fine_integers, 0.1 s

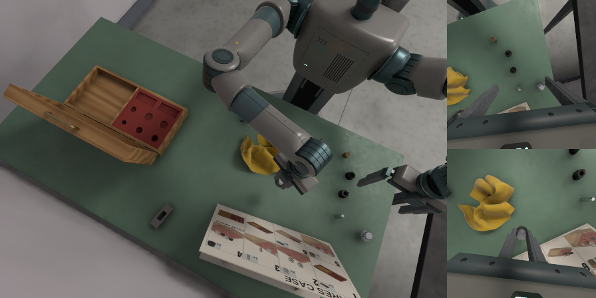R 588 99 119, 1 1 -100, 34 94 1, 27. L 467 367 184, 0 0 -100, 0 100 0, 128. Base. Camera 854 12 900, -29 -16 -94, -58 81 4
58763,9944,11870,5342,30904,100,2695,46664,36658,18376,9,-31400,41,12800,0,0,0

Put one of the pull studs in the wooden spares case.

58060,1089,12644,4812,31070,-25,1710,46660,36671,18372,12,-31410,11,12800,1,-1,1
